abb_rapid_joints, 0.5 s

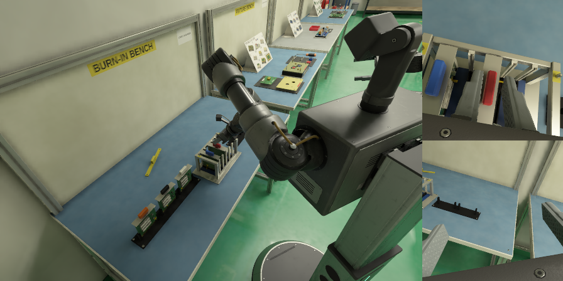R joints -16 65 61 120 -63 28 -125, 427 -455 408, 71 67 -21, 69 -59 42, 110. L joints 114 4 -141 124 -73 -27 61, 533 252 162, 55 38 -74, 56 -83 0, 24. Torso joints 799. Base. Camera -250 579 842, 73 -28 -63, -40 -91 -6
T_ROB_R: MoveAbsJ [-15.7,65.2,60.8,119.9,-63.5,28.3,-124.7], vmax, fine, tool0;
T_ROB_R: g_MoveTo 110.0;
T_ROB_L: MoveAbsJ [113.9,4.4,-140.7,124.0,-73.2,-27.3,61.1], vmax, fine, tool0;
T_ROB_L: g_MoveTo 23.5;
Set_torso [798.7];
Set_base [0.0,0.0,0.0];

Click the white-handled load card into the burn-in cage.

T_ROB_R: MoveAbsJ [-15.6,65.3,61.0,120.2,-63.5,28.3,-124.3], vmax, fine, tool0;
T_ROB_L: MoveAbsJ [118.1,28.3,-136.6,134.3,-68.8,-40.5,28.0], vmax, fine, tool0;
T_ROB_L: g_MoveTo 39.1;
Set_torso [797.6];
Set_base [-0.2,0.0,0.0];
